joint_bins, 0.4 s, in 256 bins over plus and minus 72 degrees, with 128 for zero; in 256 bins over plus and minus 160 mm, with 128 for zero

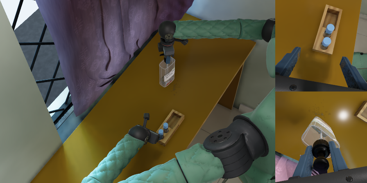R joints 57 29 -67 98 61 -98 -2, 770 -55 266, 0 0 -100, -89 46 0, 31. L joints 50 70 -92 127 -128 33 0, 521 229 160, 25 -53 -81, -91 -42 -1, 80. Torso joints 880. Base. Camera -254 763 1860, 49 -30 -82, -58 -81 -5

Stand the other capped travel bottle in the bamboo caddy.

125 126 124 143 126 124 138 49 131 139 125 128 151 114 104 186 128 128 128 128
